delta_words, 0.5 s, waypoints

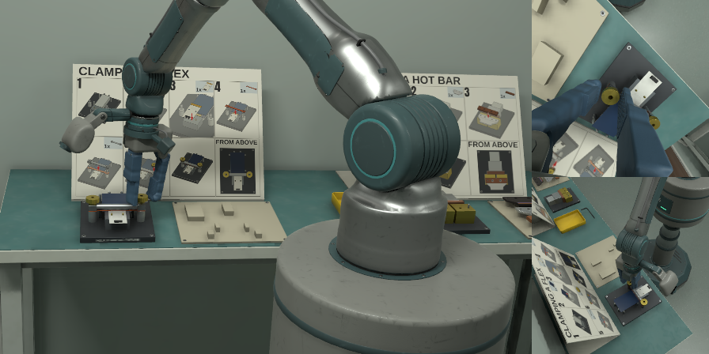R -215 663 1632, -7 100 -4, -83 -8 -55, 31. Camera 727, 2 34 94, 100 -7 0

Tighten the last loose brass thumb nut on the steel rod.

R right 16 near 6 ccw 70
